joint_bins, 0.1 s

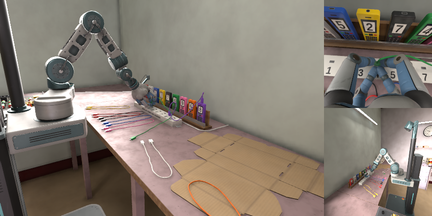R joints -69 72 31 125 -3 -16 129, 602 149 54, 65 2 -76, -50 -74 -45, 10, tips 0 -22 156, 18 0 155, 0 7 152, -10 0 153. Torso joints 580. Base. Camera -41 -921 416, 54 79 -30, 83 -56 1

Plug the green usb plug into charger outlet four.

128 127 131 127 128 126 128 0 128 128 128 128 128 128 128 128 128 128 128 128 128 128 128 128
